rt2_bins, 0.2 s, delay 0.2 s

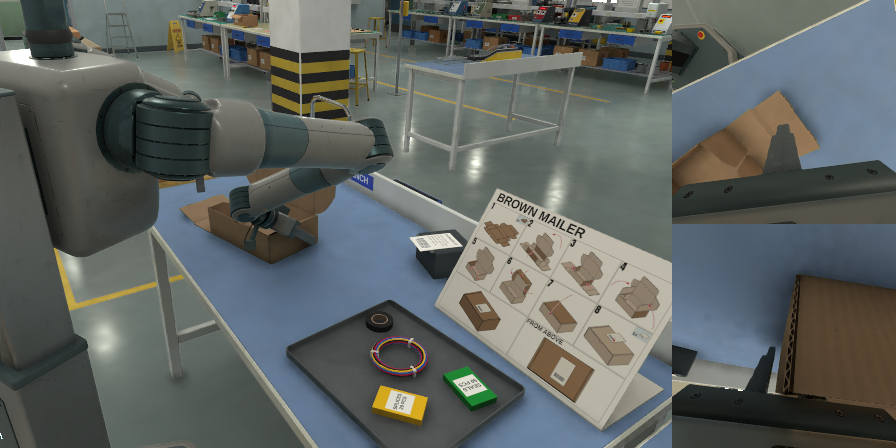R 613 -79 29, 76 -13 -63, 17 99 0, 32. L 619 327 83, -3 -7 -100, 61 79 -7, 0. Base. Camera -417 -827 684, 76 48 -43, 54 -84 1

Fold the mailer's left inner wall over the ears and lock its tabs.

0 128 128 128 128 128 127 227 129 135 109 125 130 145 255 128 128 128
